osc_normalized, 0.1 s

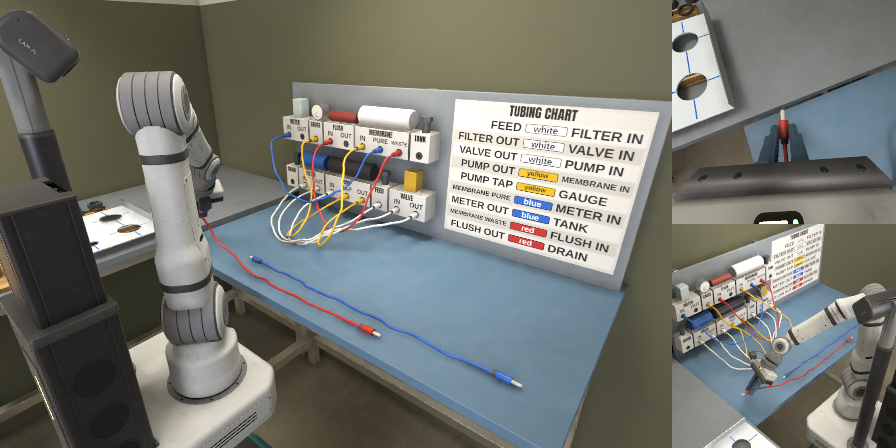R 310 376 90, 18 57 -80, 95 -31 0, 13. Camera -255 -664 531, 68 61 -40, 66 -75 -2

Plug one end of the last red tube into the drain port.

[0.157, -0.004, 0.028, 0.000, 0.004, -0.146, 0.99]
